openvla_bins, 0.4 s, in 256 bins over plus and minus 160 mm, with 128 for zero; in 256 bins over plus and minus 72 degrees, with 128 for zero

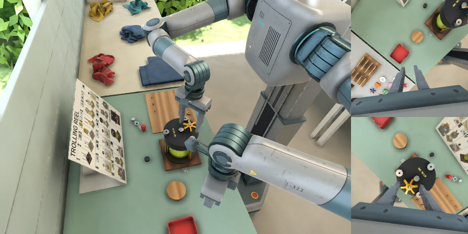R 59 30 892, -4 67 74, -80 -46 37, 69. L 101 229 618, -3 67 74, 44 -66 61, 31. Base. Camera 874, 3 -67 -74

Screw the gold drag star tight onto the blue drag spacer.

128 129 128 131 71 64 137 128 128 128 128 128 128 61 128 128 128
